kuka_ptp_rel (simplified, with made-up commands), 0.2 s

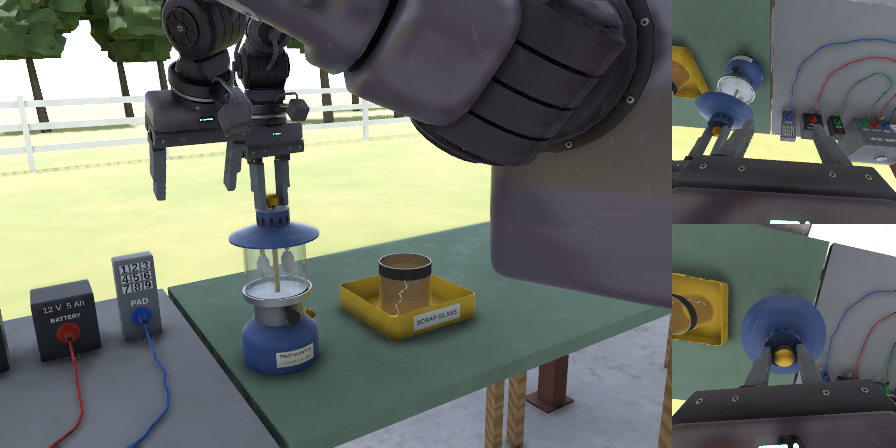R joints 117 8 -119 70 -76 33 155, 574 -61 277, 0 0 -100, 11 99 0, 34. L joints 126 47 -106 119 -69 4 143, 510 127 339, 44 -17 -88, 35 93 -1, 78. Torso joints 824. Base. Camera -54 536 452, 62 -75 -25, -78 -63 -4

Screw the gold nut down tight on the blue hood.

R: PTP_REL {A1 0.84, A2 -0.63, A3 -1.57, A4 0.00, A5 1.20, A6 1.50, A7 -4.48}
L: PTP_REL {A1 0.04, A2 0.00, A3 0.02, A4 -0.04, A5 -0.03, A6 0.07, A7 -0.03}
